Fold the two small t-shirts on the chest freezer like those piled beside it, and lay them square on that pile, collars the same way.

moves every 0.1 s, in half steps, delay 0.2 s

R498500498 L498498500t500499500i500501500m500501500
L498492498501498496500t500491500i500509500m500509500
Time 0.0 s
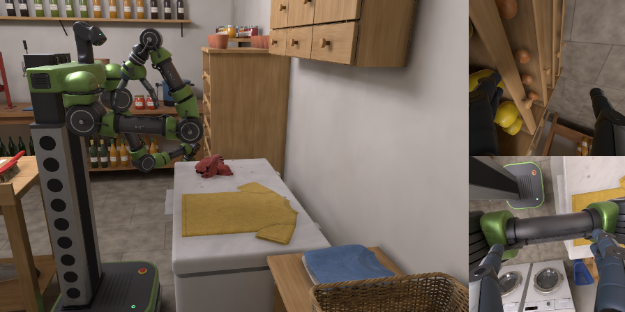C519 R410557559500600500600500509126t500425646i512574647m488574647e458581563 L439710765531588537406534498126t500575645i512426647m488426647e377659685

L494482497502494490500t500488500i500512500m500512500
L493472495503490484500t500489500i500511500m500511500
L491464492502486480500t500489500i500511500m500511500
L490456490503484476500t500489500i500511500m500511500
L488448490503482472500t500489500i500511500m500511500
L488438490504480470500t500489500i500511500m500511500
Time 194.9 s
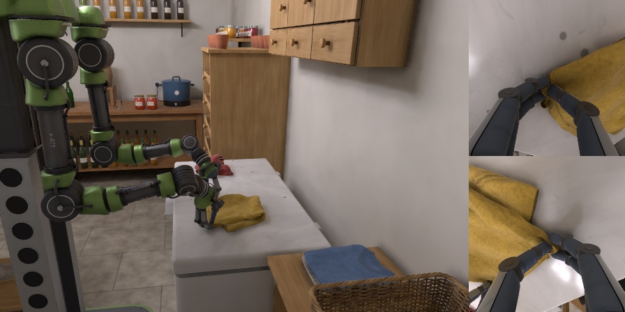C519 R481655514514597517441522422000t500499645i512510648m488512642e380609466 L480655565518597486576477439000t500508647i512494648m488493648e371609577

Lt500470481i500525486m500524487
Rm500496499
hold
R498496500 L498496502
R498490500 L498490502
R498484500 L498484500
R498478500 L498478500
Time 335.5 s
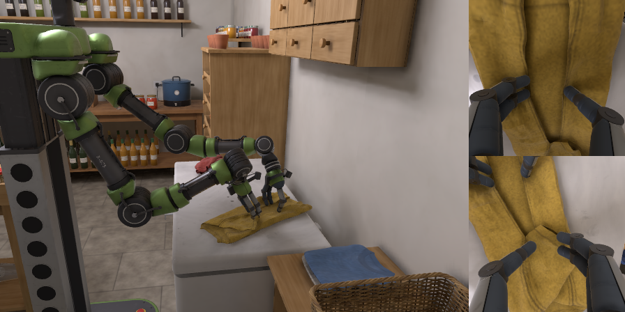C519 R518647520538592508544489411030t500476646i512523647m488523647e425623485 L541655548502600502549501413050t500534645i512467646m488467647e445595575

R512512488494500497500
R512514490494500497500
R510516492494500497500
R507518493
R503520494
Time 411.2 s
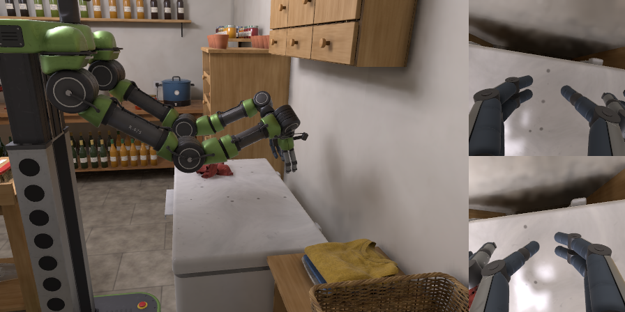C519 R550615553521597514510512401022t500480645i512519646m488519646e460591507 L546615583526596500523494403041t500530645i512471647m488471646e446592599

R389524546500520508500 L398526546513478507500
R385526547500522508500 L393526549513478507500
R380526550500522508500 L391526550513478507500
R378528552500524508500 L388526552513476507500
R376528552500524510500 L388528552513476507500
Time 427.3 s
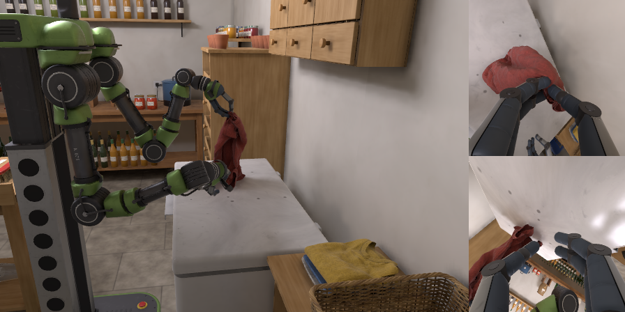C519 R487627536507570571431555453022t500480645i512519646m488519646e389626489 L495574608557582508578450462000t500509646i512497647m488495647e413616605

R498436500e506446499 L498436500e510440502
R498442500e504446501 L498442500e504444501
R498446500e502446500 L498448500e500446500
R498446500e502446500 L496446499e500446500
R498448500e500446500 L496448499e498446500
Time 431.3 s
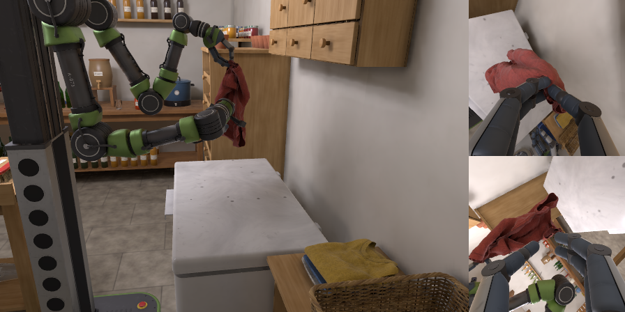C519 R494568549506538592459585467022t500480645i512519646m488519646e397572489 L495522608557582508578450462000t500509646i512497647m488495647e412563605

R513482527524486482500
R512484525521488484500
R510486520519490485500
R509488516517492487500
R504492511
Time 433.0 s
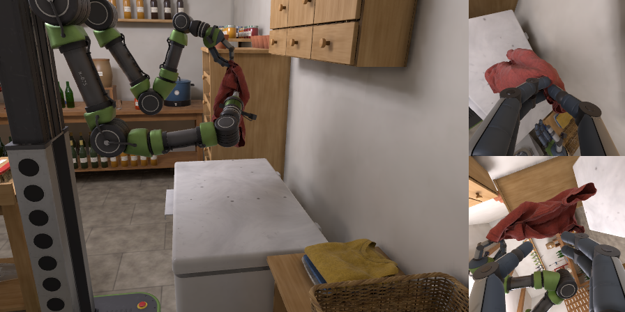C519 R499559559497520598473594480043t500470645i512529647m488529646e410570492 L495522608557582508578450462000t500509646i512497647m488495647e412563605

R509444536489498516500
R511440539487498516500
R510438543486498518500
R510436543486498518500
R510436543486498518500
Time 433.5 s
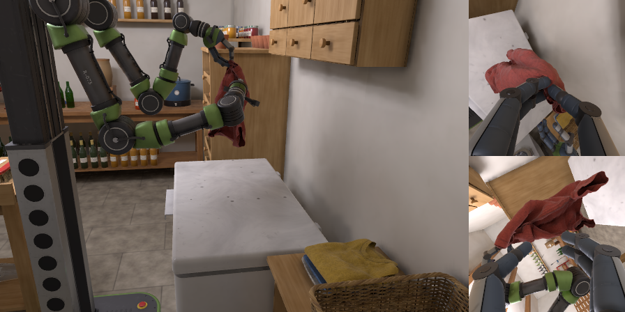C519 R501549566493528596463588471043t500469645i512530647m488530646e416568494 L495522608557582508578450462000t500509646i512497647m488495647e412563605

R510436543486498518500
R511436541486498518500
R511438541486498518500
R509442536489498516500
R507446536489498514500
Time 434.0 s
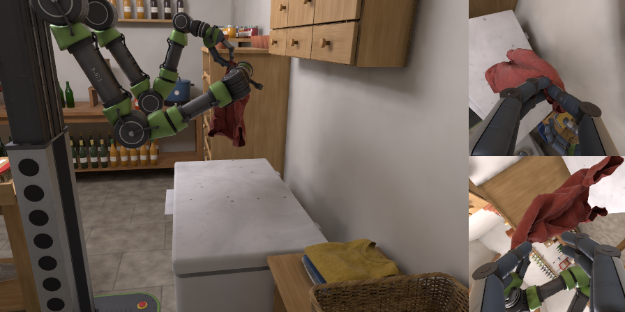C519 R503537574487535593454581463043t500469645i512530647m488530646e424565498 L495522608557582508578450462000t500509646i512497647m488495647e412563605

R508450532489498514500
R507456530491498513500
R505460525492500511500
R503470517495500507500
hold
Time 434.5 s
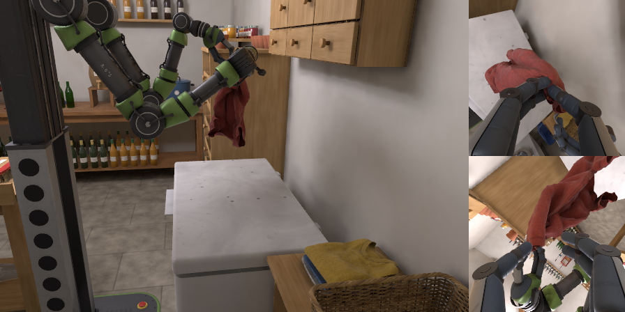C519 R505527582481541589446572456043t500469645i512530647m488530646e434559503 L495522608557582508578450462000t500509646i512497647m488495647e412563605

L496498497
hold
hold
R498498500500500500500
Rt500497500i500503500m500503500
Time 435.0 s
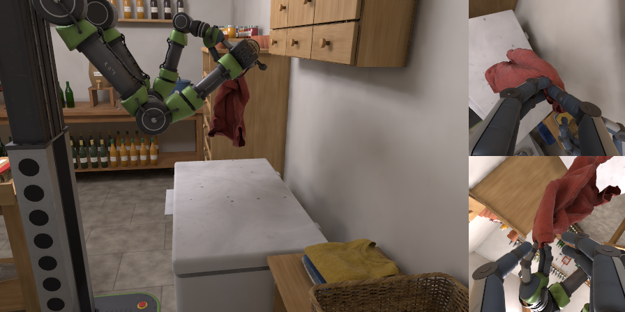C519 R506523584480542588444569454043t500469645i512530647m488530646e437557504 L495522608557582508578450462000t500509646i512497647m488495647e412563605

R497502506
R494504511i500503500
R493506517
R492508521
R492510523
R491512527
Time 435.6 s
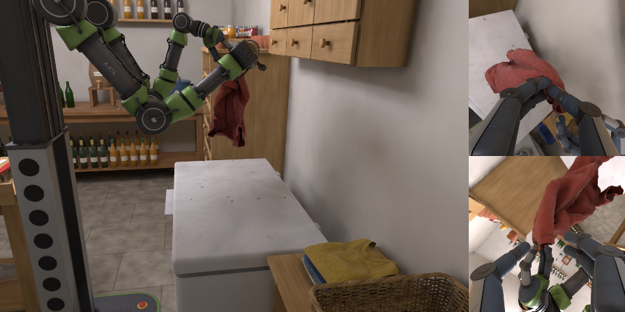C519 R506524586480542588444569454049t500467645i512533647m488532646e436557505 L495522608557582508578450462000t500509646i512497647m488495647e412563605

R490512529
R492510529
R493510527
R493510525
R492508521
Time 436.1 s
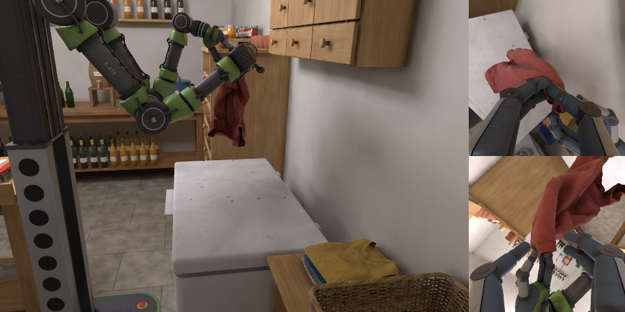C519 R504527593480543588444569454049t500467645i512533647m488532646e435557508 L495522608557582508578450462000t500509646i512497647m488495647e412563605

R493506517
R494504511
hold
hold
hold
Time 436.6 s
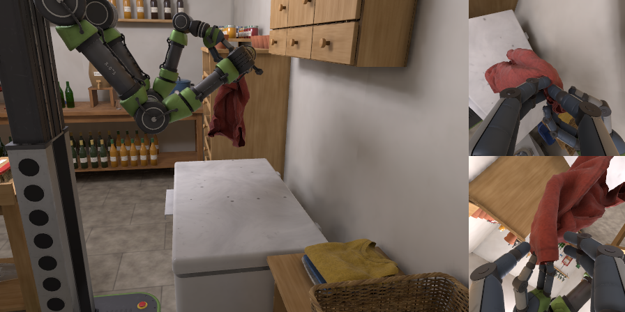C519 R504528596480542588444569454049t500467645i512533647m488532646e434557509 L495522608557582508578450462000t500509646i512497647m488495647e412563605

hold
Rt500504500i500495500m500495500
hold
Rt500505500i500495500
Rt500504500i500495500m500495500
Rt500504500i500495500m500495500
Rt500504500i500495500
Rt500504500i500495500m500496500
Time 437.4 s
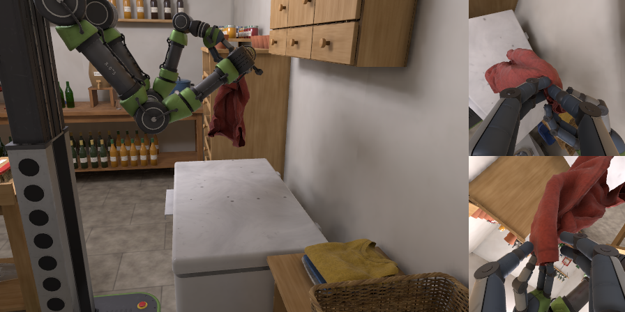C519 R504529596480542588444569454036t500473645i512526647m488526646e434557509 L495522608557582508578450462000t500509646i512497647m488495647e412563605

Rt500504500i500495500m500496500
Rt500504500i500495500m500496500
Rt500504500i500495500m500496500
Rt500504500i500495500m500496500
Rt500504500i500495500m500496500
Rt500504500i500495500m500496500
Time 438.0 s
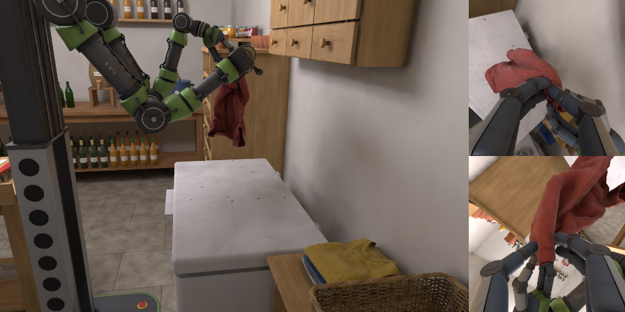C519 R504529596480542588444569454023t500479645i512518647m488519646e434557509 L495522608557582508578450462000t500509646i512497647m488495647e412563605

Rt500504500i500495500m500496500
Rt500504500i500495500m500496500
Rt500504500i500495500m500496500
Rt500504500i500495500m500496500
Rt500504500i500495500m500496500
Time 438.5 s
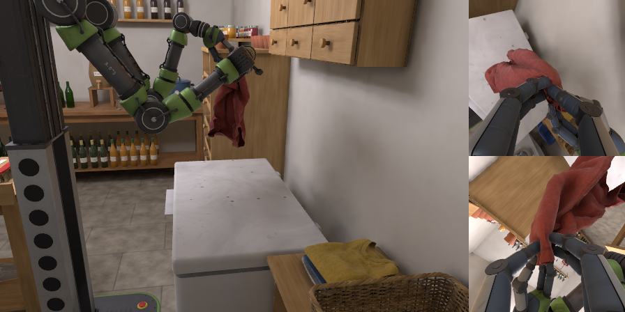C519 R504529596480542588444569454009t500485645i512510647m488513646e434557509 L495522608557582508578450462000t500509646i512497647m488495647e412563605

Rt500504500i500495500m500495500
Rt500504500i500495500m500495500
Rt500505500i500494500m500495500
Rt500505500i500494499m500495500
Rt500502500m500494500
Rt500501499m500493499
Rt500505498m500497498
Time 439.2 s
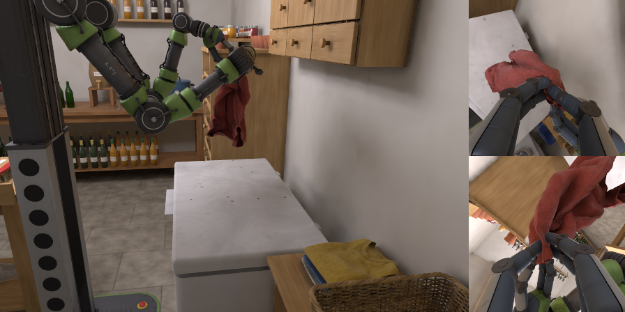C519 R504529596480542588444569454000t500489647i512505648m488507648e434557509 L495522608557582508578450462000t500509646i512497647m488495647e412563605

Rt500516493i500488494m500490495
Rt500526487i500480490m500483491
Rt500531481i500475485m500477487
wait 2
Ri500476486
hold
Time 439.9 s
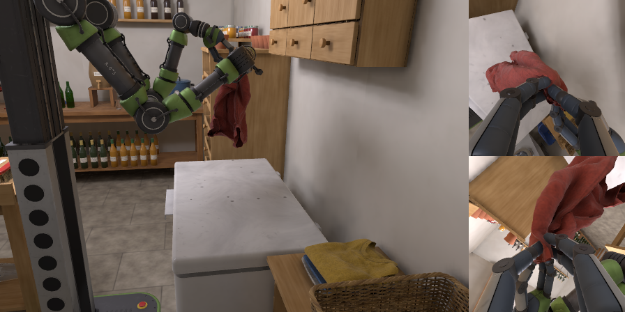C519 R504529596480542588444569454000t500491645i512504647m488505647e434557509 L495522608557582508578450462000t500509646i512497647m488495647e412563605

hold
hold
hold
hold
hold
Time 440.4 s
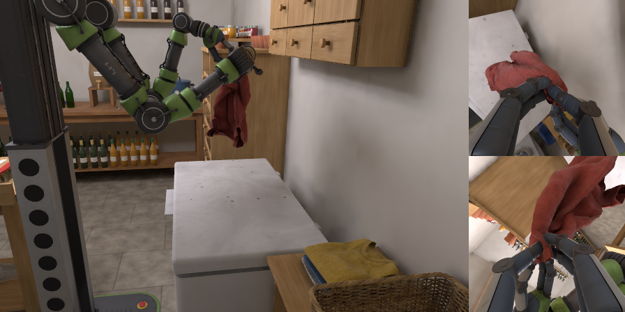C519 R504529596480542588444569454000t500491645i512504647m488505647e434557509 L495522608557582508578450462000t500509646i512497647m488495647e412563605

hold
hold
hold
hold
hold
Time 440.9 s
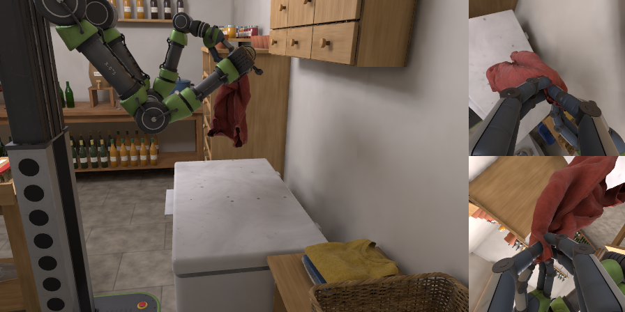C519 R504529596480542588444569454000t500491645i512504647m488505647e434557509 L495522608557582508578450462000t500509646i512497647m488495647e412563605

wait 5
Lt500479487i500516490m500515491
Lt500499496i500496497m500497497
Lt500517500i500481499m500481500
Lt500521501i500478500m500478501
Lt500521502i500477501m500479501
Lt500510500i500488500m500490500
Lt500503500i500495500m500497500
Lt500499500
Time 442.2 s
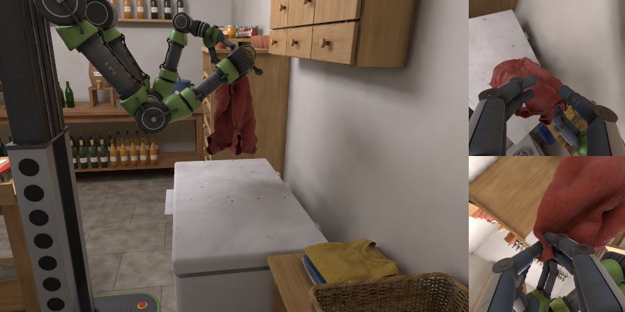C519 R504529596480543588444569454000t500492645i512504647m488505647e434557509 L495522608557582508578450462041t500530646i512473646m488472647e412563605

hold
hold
hold
hold
hold
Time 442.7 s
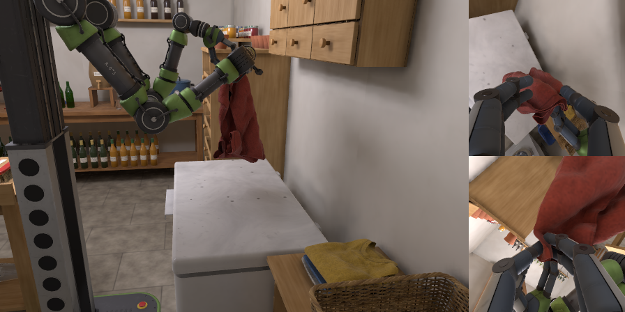C519 R504529596480543588444569454000t500492645i512504647m488505647e434557509 L495522608557582508578450462040t500529646i512472646m488472647e412563605

hold
hold
hold
hold
hold
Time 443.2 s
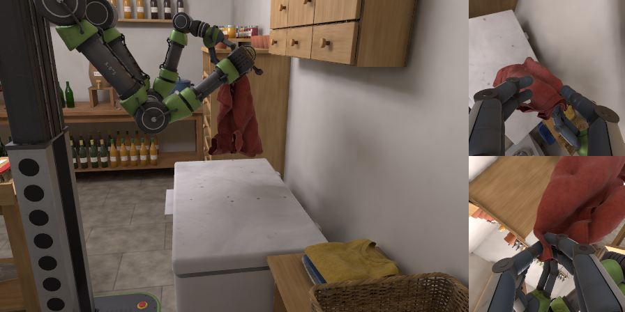C519 R504529596480543588444569454000t500492645i512504647m488505647e434557509 L495522608557582508578450462040t500529646i512472646m488472647e412563605

R498498491 L491494506
R499496482 L484488517
R499496471 L476482528
R499496465 L474480532
R499496461 L474482530500502500500
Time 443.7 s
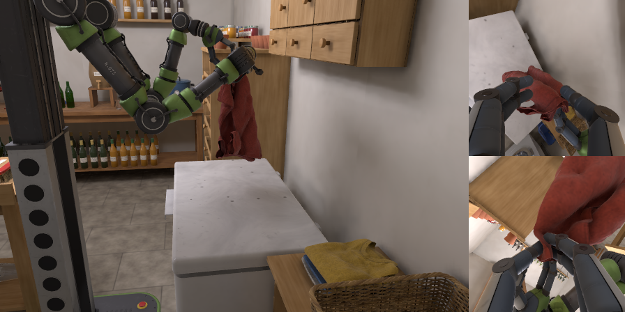C519 R504528595480543588444569454000t500492645i512504647m488505647e434557509 L494521610557582508578450462040t500529646i512472646m488472647e413563605

R500494457 L477488526498502502500
R501494453 L479494523494506501500
R502494449 L482502519488510500500
R502494445 L484510517484512499500
R503494443498500500500 L484518517482514499500
